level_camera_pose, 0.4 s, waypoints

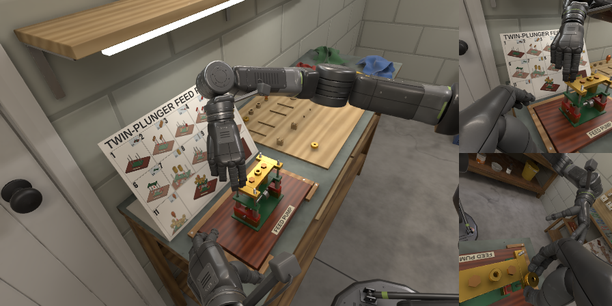R -21 444 421, 0 100 -1, 15 -1 -99, 22, tips 15 27 124, 23 64 125, 7 65 125, -10 41 66, -21 39 60. L -27 458 241, 29 79 54, 73 18 -66, 96, tips 15 12 123, 21 -106 124, 4 -106 125, -13 -107 122, -28 -104 102. Base. Camera 610, -5 65 75, 100 8 0
R495611355500600499515499401022t500500500i500500500m500500500r500500500l500500500 L493614310529579554573518434096t500500500i500500500m500500500r500500500l500500500 B500500500

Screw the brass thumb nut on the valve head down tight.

R495611355499600500475500403004t501510497i499495499m499494498r500500497l500500498
